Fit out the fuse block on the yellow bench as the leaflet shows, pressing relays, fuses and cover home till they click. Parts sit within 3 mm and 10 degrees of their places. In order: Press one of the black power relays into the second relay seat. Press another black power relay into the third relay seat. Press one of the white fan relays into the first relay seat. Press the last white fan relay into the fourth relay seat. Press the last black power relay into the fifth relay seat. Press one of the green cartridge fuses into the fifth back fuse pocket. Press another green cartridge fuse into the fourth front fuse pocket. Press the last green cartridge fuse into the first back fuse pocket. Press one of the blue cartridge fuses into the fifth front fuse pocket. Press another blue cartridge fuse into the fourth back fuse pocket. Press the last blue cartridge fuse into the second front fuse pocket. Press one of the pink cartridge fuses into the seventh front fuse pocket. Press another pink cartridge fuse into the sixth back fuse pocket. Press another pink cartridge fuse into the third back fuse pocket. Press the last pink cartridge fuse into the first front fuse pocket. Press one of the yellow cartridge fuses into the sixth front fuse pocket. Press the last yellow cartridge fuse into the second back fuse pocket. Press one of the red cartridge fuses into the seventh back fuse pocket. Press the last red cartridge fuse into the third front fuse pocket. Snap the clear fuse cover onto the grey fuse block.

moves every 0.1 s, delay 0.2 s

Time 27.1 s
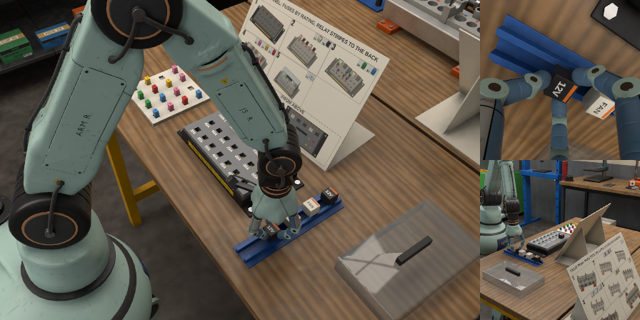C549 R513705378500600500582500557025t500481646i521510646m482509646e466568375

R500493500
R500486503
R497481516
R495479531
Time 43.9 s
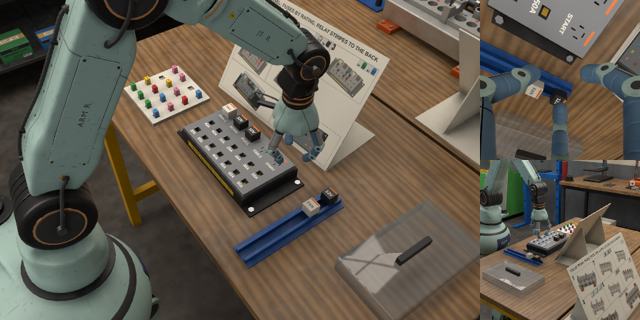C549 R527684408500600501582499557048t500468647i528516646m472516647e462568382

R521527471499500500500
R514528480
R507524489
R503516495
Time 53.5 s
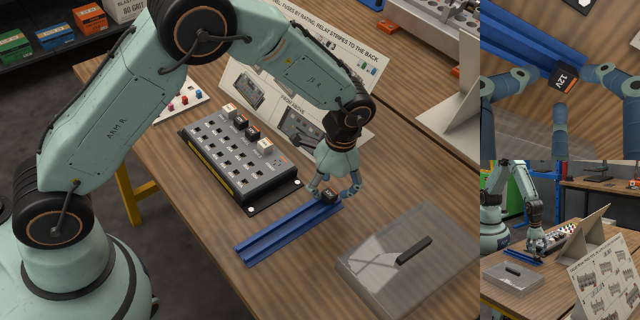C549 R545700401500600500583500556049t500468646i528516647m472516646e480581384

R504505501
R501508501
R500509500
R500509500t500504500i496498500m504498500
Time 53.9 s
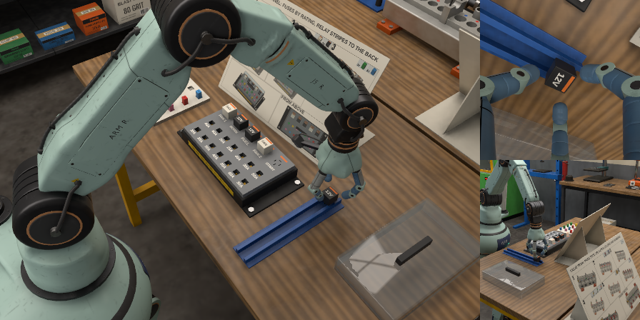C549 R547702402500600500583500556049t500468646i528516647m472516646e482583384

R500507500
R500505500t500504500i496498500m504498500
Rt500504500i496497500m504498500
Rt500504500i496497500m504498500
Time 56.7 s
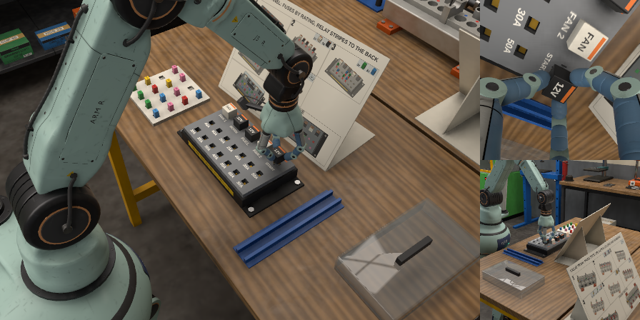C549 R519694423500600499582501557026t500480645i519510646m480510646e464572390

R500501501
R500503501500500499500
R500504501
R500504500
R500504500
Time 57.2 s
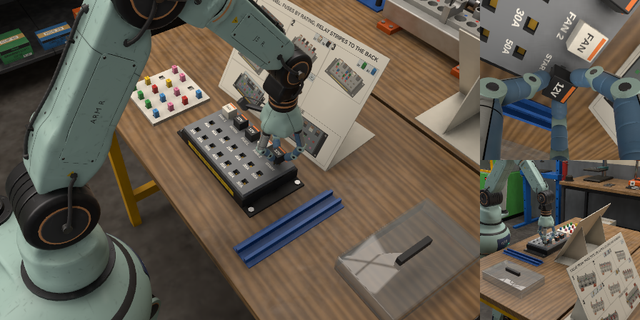C549 R519695423500600499582500557026t500480645i519510646m480510646e464572391

R500503500
R500504500t500511495i480491490m520492490
R500505500
R500505500
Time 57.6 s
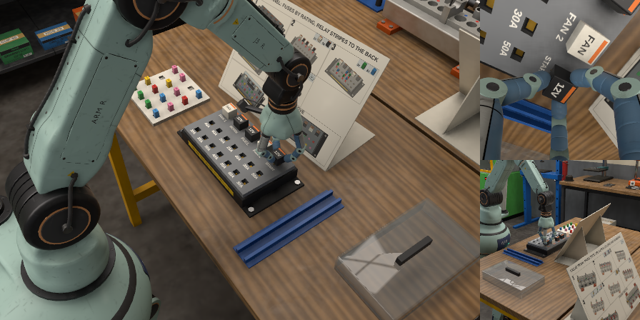C549 R519696424501600499582500557026t500481645i519510646m480510646e465573391

R500506500
R500507500
R500507500
R500508500
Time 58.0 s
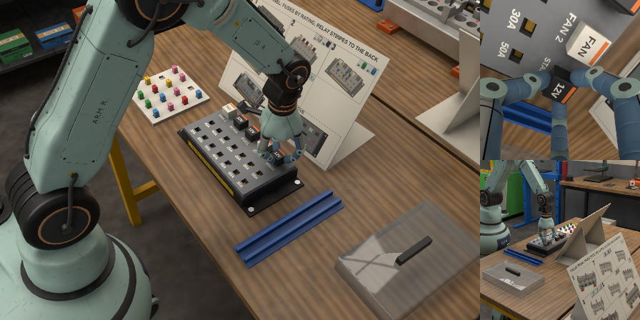C549 R519697424501600500582500557026t500481645i519510646m481510646e465573392

R500508500
hold
R500500500
hold
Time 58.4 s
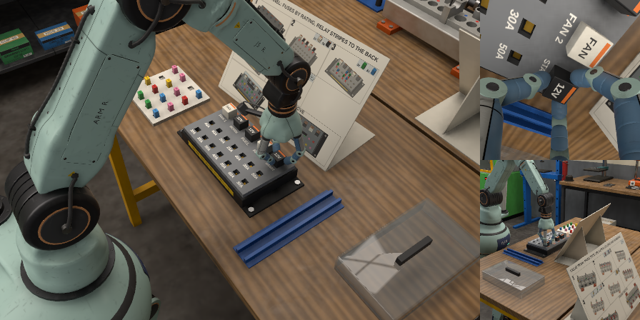C549 R519698424501600500582500557026t500481645i519510646m481510646e466573392

hold
hold
hold
Rm521493490
Rt500505498i490496496m511496496
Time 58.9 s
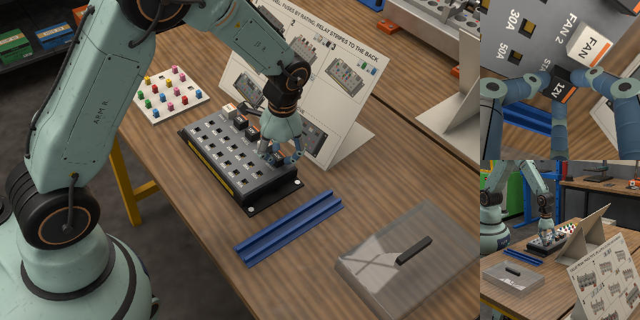C549 R519698424500600499582500557028t500480646i520511646m479511646e466573392

Rt500501500i499500500m500499500
Rt500498500i502501500m498501500
Rt500496500i503502500m497502500
Rt500494500i505503500m496503500
Rt500493500i506504500m496504500
Rt500495501i507505501m498502500
Ri507505501
Ri506503502
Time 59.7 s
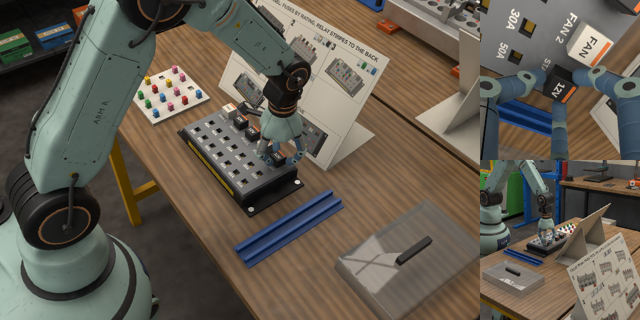C549 R519698423500600500582500557038t500473646i522513645m475514646e466573392

Ri504501501
R500497500
R500493500
R498486501i501499500
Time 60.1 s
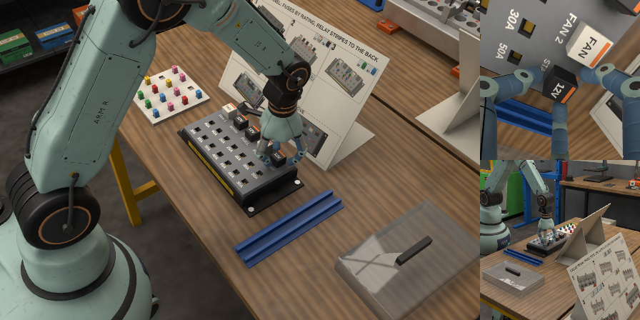C549 R519698424500600499582500557044t500471646i527517647m475514646e465573392

R494478503i500498500
R486472509t500505500i491494500m504498500
R475471516
R466474523t500505500i494498499
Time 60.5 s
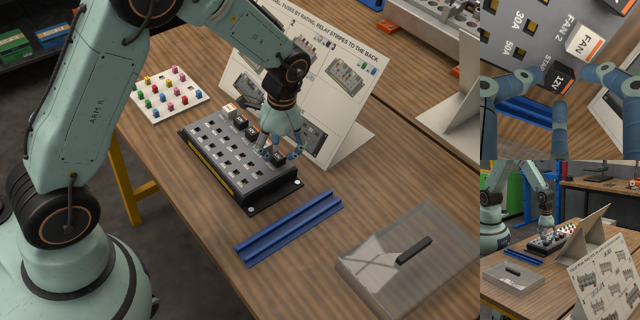C549 R517691425501600499582500557044t500471646i528515647m475514646e460569389

R460479527t500504500i496498499m504498500
R457484529t500501500i497499499m501499500
R456489530t500505498i491495497m507496497
R456493530t500503499i497498499m503498499
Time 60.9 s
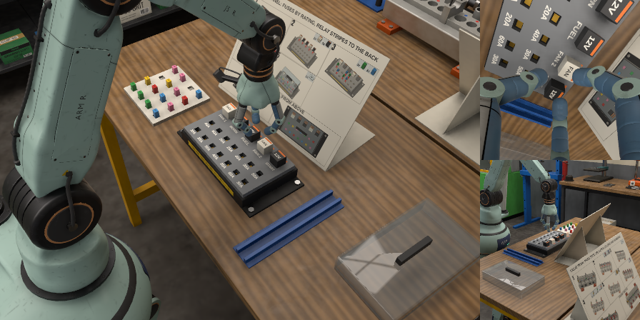C549 R502680435501600499582499557030t500478646i520511646m480512646e449564388

R455496531501501501500t500507497i493496496m509495496
R454498532t500500501i500500501m500500501
R455501531t500503499i495497498m504498498
R455503531t500496502i505503503m495503503
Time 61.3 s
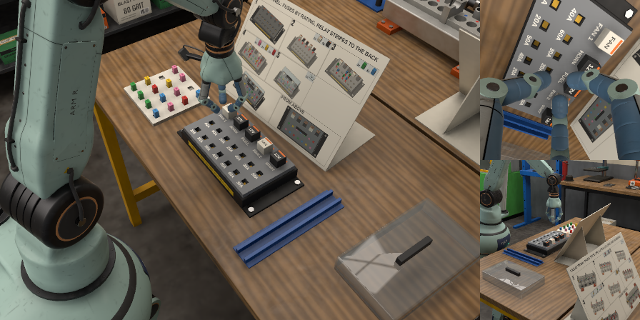C549 R483677449501600499583499556016t500483644i513508644m486508644e443563390

R455506531
R455509531501500502500
R456512530
R457515530
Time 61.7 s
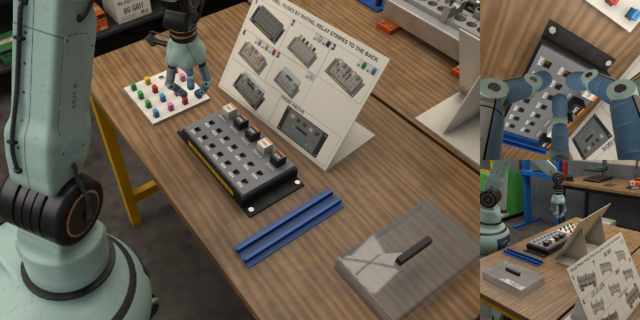C549 R463679463501600499583499556024t500480646i516509646m483510646e439565397

R458519530
R461524528
R466530524
R473533519
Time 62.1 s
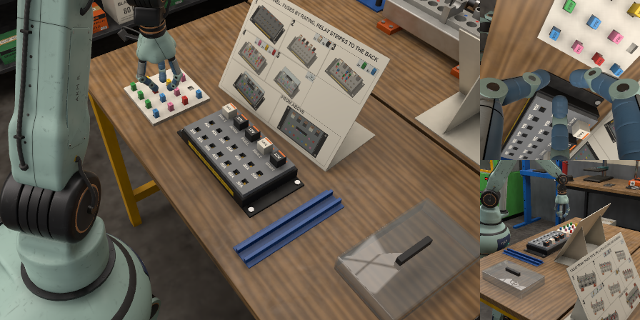C549 R445686476501600500583500556026t500479646i518510646m482511647e435571409

R483531512
R491526506
R497518503
R500510501
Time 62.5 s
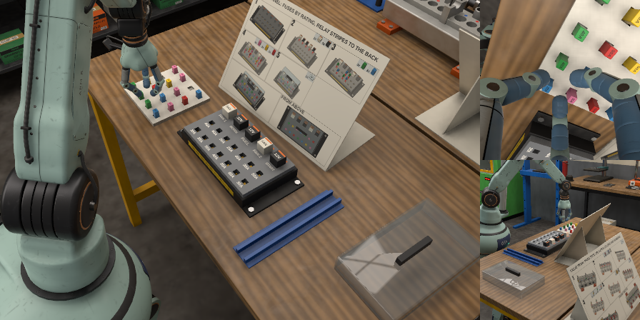C549 R434699483500600499583500556026t500479646i518510646m482511647e433578419

hold
hold
hold
R501503500500497500500
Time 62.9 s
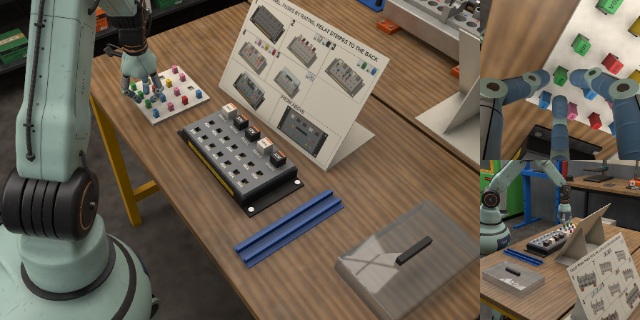C549 R434703483500600500583500556026t500479646i518510646m482511647e433579420

R502507500500495500500
R502509500
R501510500t500505500i496498500m504498500
R500508500
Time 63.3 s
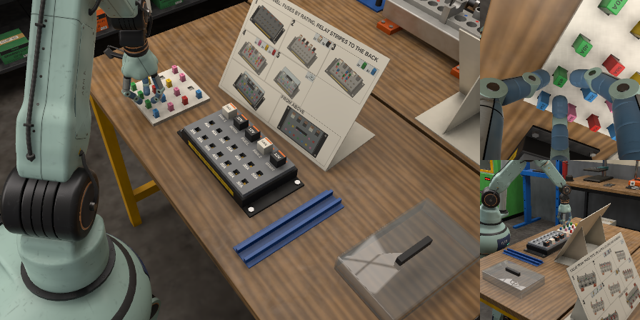C549 R435705483500600500580500560026t500479646i518510646m482511647e433580422

R500504500t500505500i496497500m504498500
R500502500t500505500i496497500m504497500
Rt500505500i496497500m504497500
R500500500t500505500i495498500m505497500
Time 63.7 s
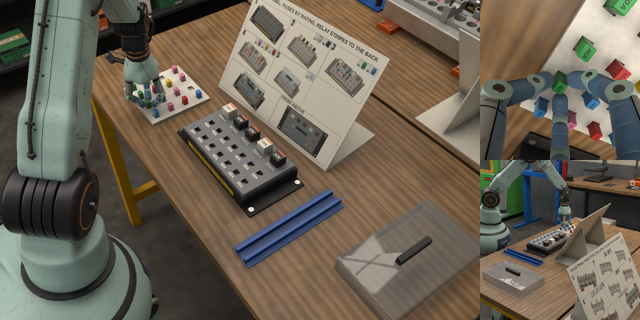C549 R435708483500600500580500560016t500485646i514508647m485509647e433581423

Rt500502499i496498498m504498498
Rt500505497i492496495m508496495
Rt500507495i490494493m510494493
R500499500t500507496
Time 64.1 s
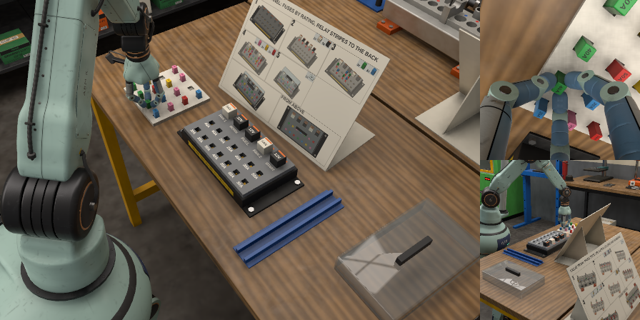C549 R435708483500600500580500560013t500487647i512507647m487508647e433581423

R501493499i491495495m510495495
R503487497i492496496
R513481489
R525478480
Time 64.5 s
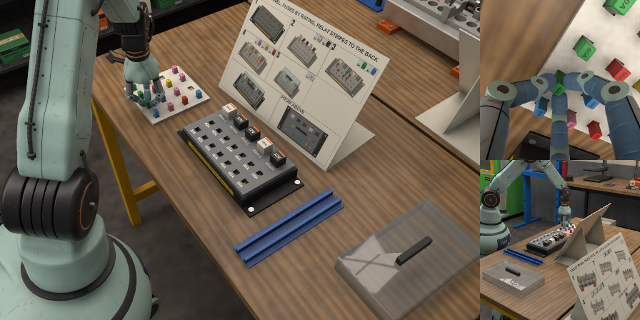C549 R435706483500600500580500560011t500487646i511506646m487507646e433580421

R535480472500501500500
R540485467
R543490465499501500500
R543493464
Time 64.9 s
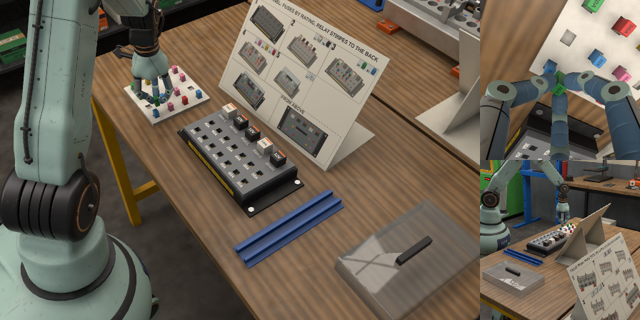C549 R447697473500600501581500559011t500487646i511506646m487507646e438572410

R543495464
R544495464500501499500
R545497464
R545498464499501499500
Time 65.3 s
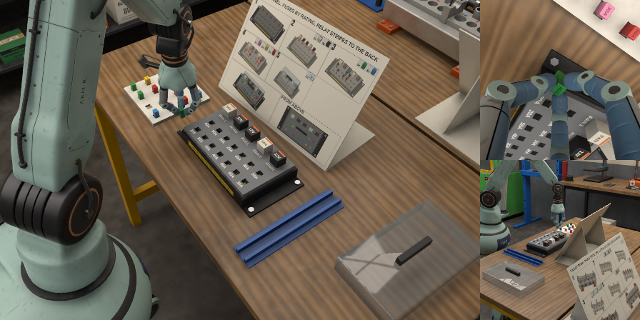C549 R465694457499600501581500559011t500487646i511506646m487507646e444567399

R544500464
R544501465
R541502468
R536504471499501499500
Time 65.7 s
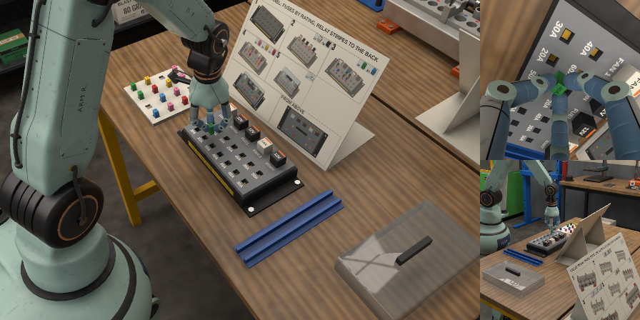C549 R484693441499600501582500558011t500487646i511506646m487507646e449566393

R526505479
R516505488
R507504495
hold
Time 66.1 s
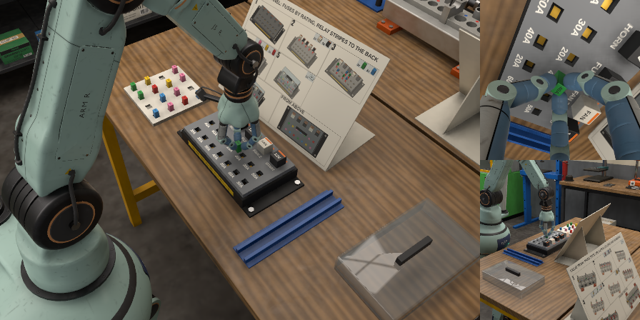C549 R497695430499600500582500557011t500487646i511506646m487507646e454567391

R500500500
hold
hold
R500501501499496500500
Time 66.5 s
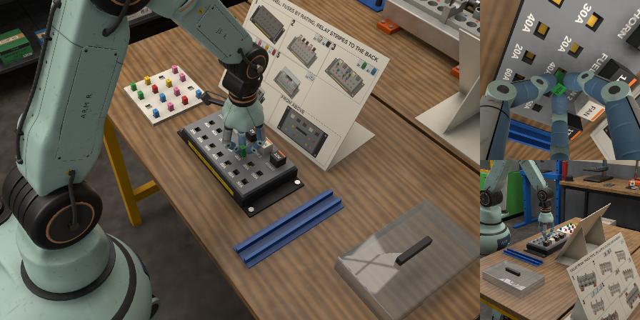C549 R499696429500600500582500557011t500487646i511506646m487507646e455567391

R499502502499492500500
R499503501499494500500
R500504500
R500505500500499500500
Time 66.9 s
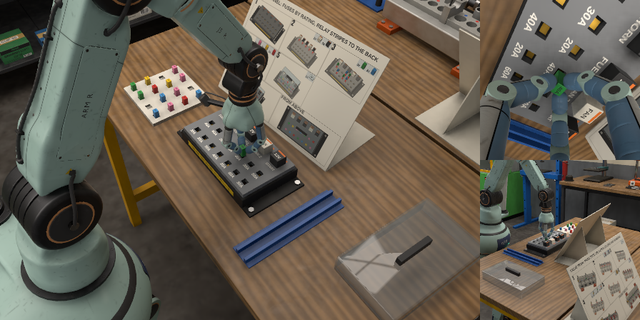C549 R498696430500600499578501563011t500487646i511506646m487507646e455568392

R500505500
R500505500
R500505500
R500505500
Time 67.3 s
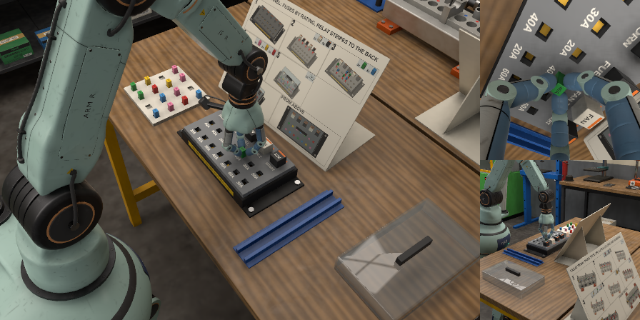C549 R498699430500600498577501564011t500487646i511506646m487507646e456569393

R500504500
R500503500
hold
hold
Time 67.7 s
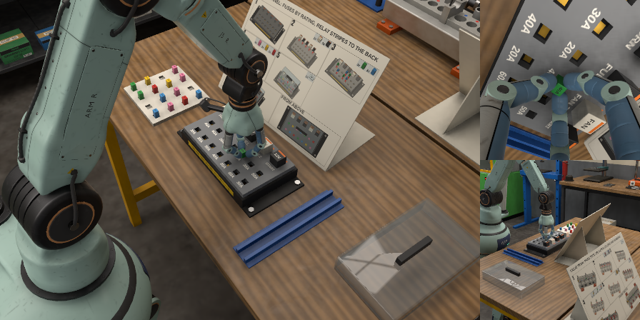C549 R498700430500600499577501564012t500487646i512506646m487507646e457569394

R500501500t500504498i494496497m508496496
R500500500t500502499i498499499m503499499
Rt500499500i501501500m499501500
R500499500t500497500i503502500m497502500
R500495500t500496500m497502500
R499490501t500499500i500500499m500500499
R496481503500501500500t500496500i504502500m498501500
R491474508t500496500m498501500
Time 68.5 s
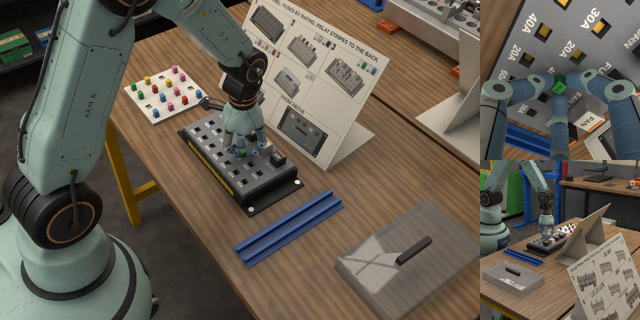C549 R498698430500600499577501563018t500484646i514508646m484509646e456568392

R480471517i504502501
R470473525500501501500
R465479530m499501500
R462484533501501501500
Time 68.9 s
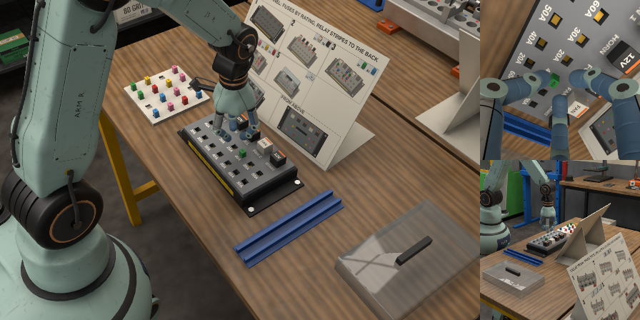C549 R490686437500600499578501562025t500480646i518510646m482510646e448564389

R461489535501502501500
R459492535
R459496535
R459499536501501501500
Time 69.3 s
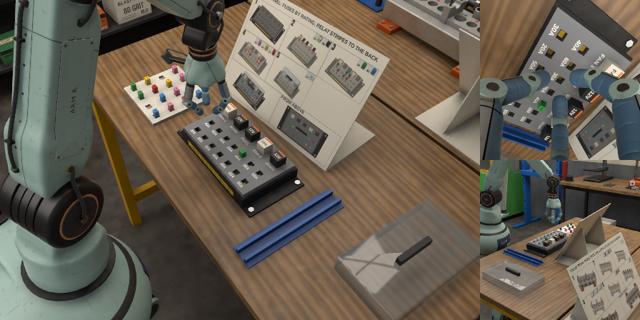C549 R474680452500600499579501561025t500480646i518510647m482511646e442563391

R460502536
R460504536500501501500
R460507536500502500500
R460510535
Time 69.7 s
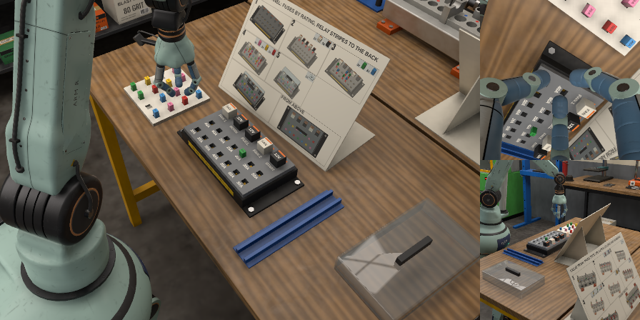C549 R456681468500600499580501560025t500480646i518510647m482511646e438566400

R460514534501501501500
R462518533
R465524532501501501500
R469529528
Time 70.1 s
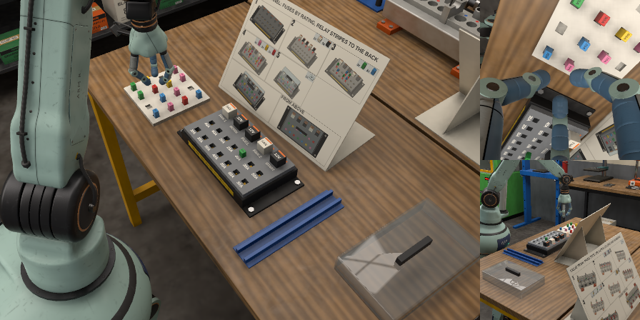C549 R439686483500600499581501558025t500480646i518510647m482511646e434573412

R477531520501501500500
R486530513
R494523506
R498514502501501501500
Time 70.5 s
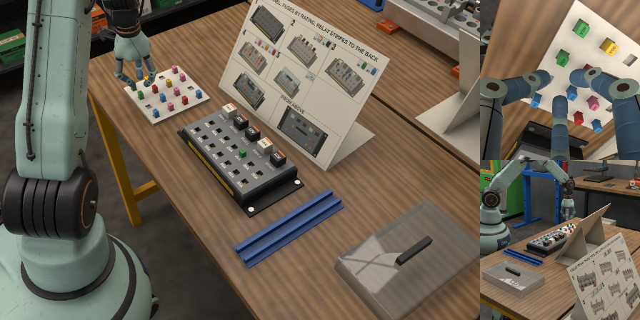C549 R429699492500600499582500557026t500480646i518510647m482511646e430582424

R500506500
hold
R500501500
hold
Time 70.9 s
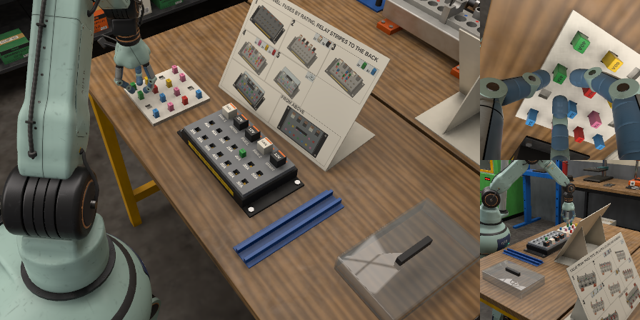C549 R428703492500600500583500556026t500480646i518510647m482511646e430583426

R500501500500499500500
R500503500500497500500
R500506500500496500500
R500509501
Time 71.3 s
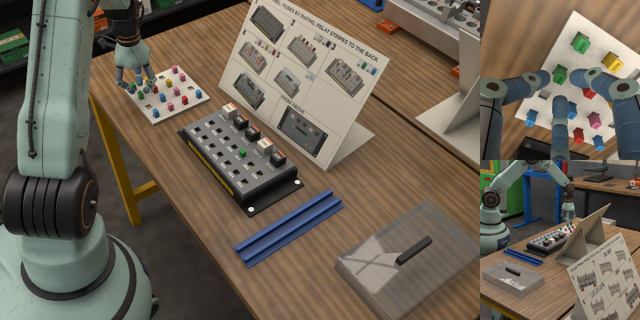C549 R428704492500600500582500558026t500480646i518510647m482511646e430584426

R500510500t500504500i496498500m504498500
R500507500
R500504500i495498500m504498500
Rt500504501i495498500m504497500
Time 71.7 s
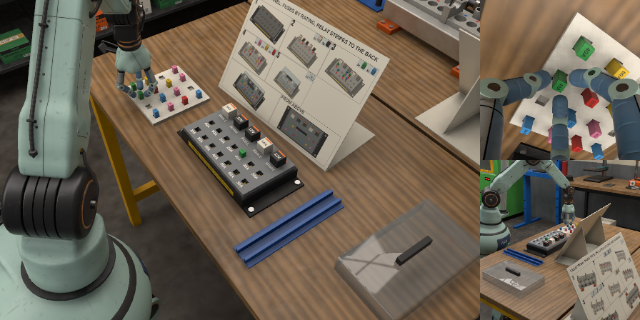C549 R428707492500600500580501559020t500483646i516509647m484509646e430586428

Ri495497500m504497500
Rt500504500i498498500m504497500
Rt500501499i498499499m502499499
Rt500504498i494497497m506497497
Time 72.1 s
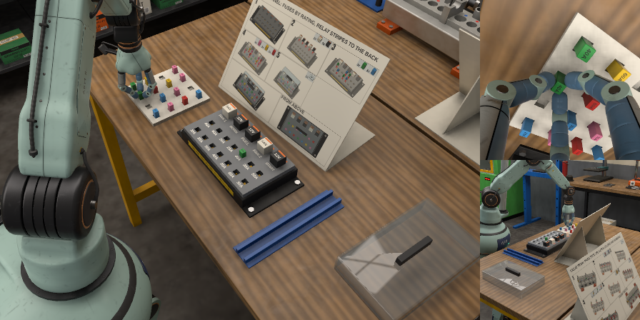C549 R428707493500600500580500559013t500486647i513507648m487507647e430586428

Rt500508496i489495494m510495494
R500499500i489494494
R501494499
R503487497m510495495
R512481487
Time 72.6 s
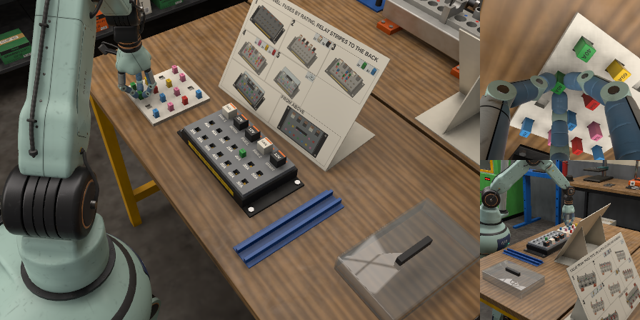C549 R428707493500600500580500559011t500487646i511506647m487507646e430585427

R522479476
R531482466
R536486461500501499500
R538491460
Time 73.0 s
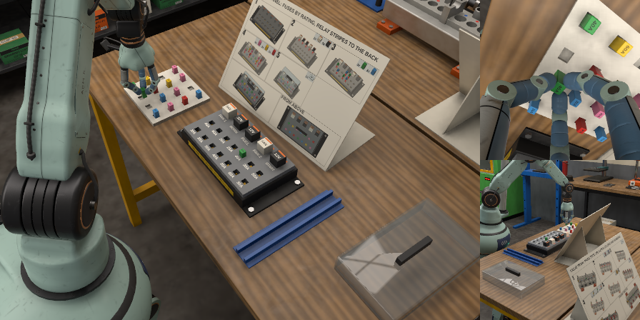C549 R435699485499600500580500559011t500487646i511506647m487507646e434577418

R539493459
R539495459499501500500
R539496459
R539497458
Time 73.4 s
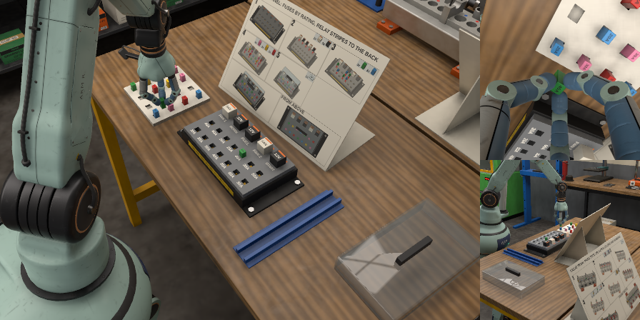C549 R451695467500600501581500559011t500487646i511506647m487507646e440569405

R539498458
R539499459499501499500
R538500460
R536502462
